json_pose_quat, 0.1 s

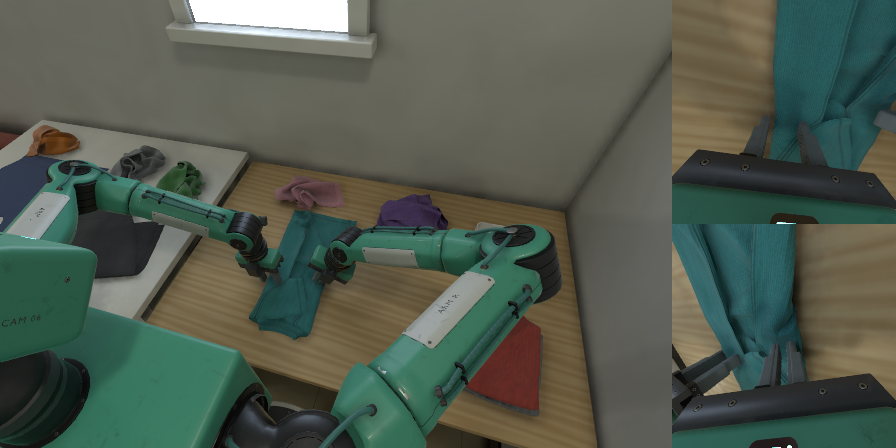R 518 -73 27, 0 45 -89, -1 -89 -45, 9. L 486 59 22, 0 -12 -99, 0 -99 12, 37. Base. Camera 59 -304 871, 60 22 -77, 28 -96 -5
{"right": {"position": [0.518, -0.073, 0.027], "rotation": [0.233, -0.972, 0.003, 0.001], "gripper": 0.009}, "left": {"position": [0.486, 0.059, 0.022], "rotation": [0.061, 0.998, -0.001, 0.000], "gripper": 0.037}, "base": [0.000, 0.000, 0.000]}

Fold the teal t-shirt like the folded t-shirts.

{"right": {"position": [0.518, -0.073, 0.026]}, "left": {"position": [0.486, 0.059, 0.020]}}
